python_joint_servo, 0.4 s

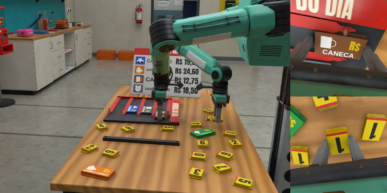R joints 75 -5 -126 119 -122 70 -50, 230 56 898, 2 0 -100, 9 -100 0, 39. L joints 82 13 -120 95 -102 59 -90, 494 10 889, 0 0 -100, -3 100 0, 105. Torso joints 799. Base. Camera 376 1486 1403, 13 -95 -28, -99 -14 1
right.servo_j([1.315, -0.087, -2.191, 2.081, -2.133, 1.225, -0.876])
right.gripper.move(0.039)
left.servo_j([1.430, 0.228, -2.101, 1.661, -1.788, 1.031, -1.577])
left.gripper.move(0.105)
torso.move(0.799)
base.move(0.000, 0.000, 0.000)

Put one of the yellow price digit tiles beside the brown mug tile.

right.servo_j([1.385, -0.068, -2.122, 2.135, -2.052, 1.253, -0.893])
right.gripper.move(0.029)
left.servo_j([1.410, 0.106, -2.058, 1.562, -1.751, 1.070, -1.564])
